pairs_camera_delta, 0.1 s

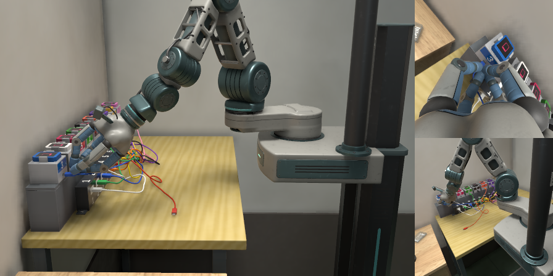R -306 66 1029, -75 66 1, -19 -23 95, 8, tips 0 -17 157, 7 0 156, 0 10 158, -8 0 157. Base. Camera 479, 0 -96 -27

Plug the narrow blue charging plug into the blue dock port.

position x=-5 y=-1 z=+1 rotation rx=-0.1 ry=+0.2 rz=+0.4 grip=-8 thumb thumb_x=+0 thumb_y=+24 thumb_z=-15 index index_x=-30 index_y=+0 index_z=-24 middle middle_x=+0 middle_y=-35 middle_z=-27 ring ring_x=+33 ring_y=+0 ring_z=-25 | base forward=+0 left=+0 turn_left=+0.0
